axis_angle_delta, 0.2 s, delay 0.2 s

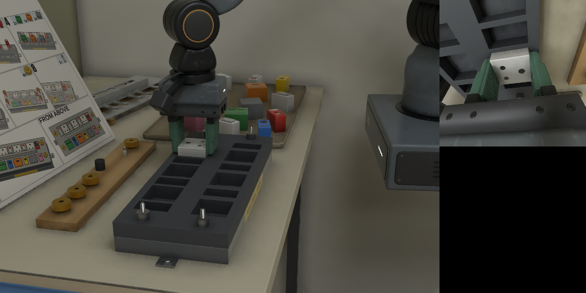R 486 220 57, -1 0 -100, 99 -12 -1, 44. Base. Camera 345 1098 381, 11 -93 -35, -99 -11 -1

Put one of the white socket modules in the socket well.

position: 0.0 0.0 0.1; gripper: 5.6
